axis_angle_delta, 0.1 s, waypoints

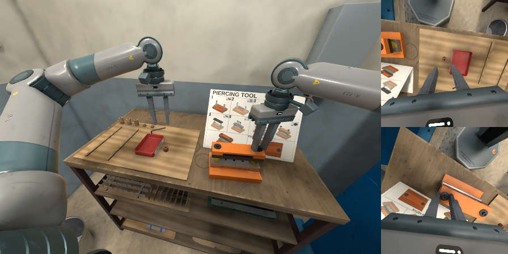R 563 -74 138, 0 0 -100, -52 85 0, 29. L 524 321 184, 0 0 -100, -42 91 0, 42. Base. Head 22 33. Camera 138 36 464, 77 30 -55, 37 -93 0

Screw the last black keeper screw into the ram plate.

right position: 0.0 0.0 -0.1; rotation: 0.00 0.00 -1.00 50.0; gripper: 1.9
left position: 0.0 0.0 0.0
base: 0.0 0.0 0.0
head: -0.2 0.1
